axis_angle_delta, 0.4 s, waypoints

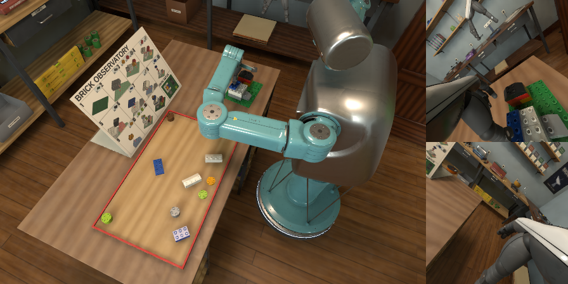R 419 -420 204, 0 0 -100, 98 -20 0, 96, tips 15 -12 123, 21 106 124, 4 106 125. L 483 -113 83, 1 -7 -100, -25 97 -7, 46, tips 14 -5 122, 15 -89 124, 6 -43 74. Base. Camera 229 743 888, 21 -51 -83, -92 -40 1

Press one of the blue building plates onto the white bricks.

right position: 0.0 0.0 0.0
left position: -0.1 -0.7 -0.9; rotation: 0.59 0.01 0.81 0.1; gripper: 4.7; thumb: 0.1 0.1 0.1; index: 0.0 0.0 0.1; middle: 0.0 0.0 0.0
base: 0.0 0.0 0.0
